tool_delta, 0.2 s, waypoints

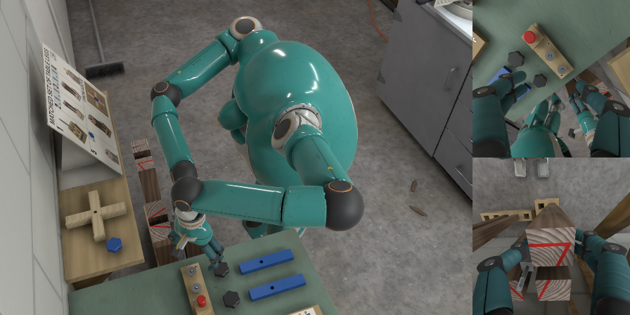R -149 1148 819, 0 100 1, 32 1 -95, 53, tips 0 -35 145, 12 36 146, -12 36 146. L -107 961 599, 0 100 0, -89 -1 45, 75, tips 0 47 145, 12 -45 147, -12 -45 147. Base. Camera 1966, -1 72 69, 100 1 0

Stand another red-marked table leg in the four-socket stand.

R500500504500500500503t500497500i500502500m500502500 L500500500500500500501t500500500i500499500m500500500 B500500500
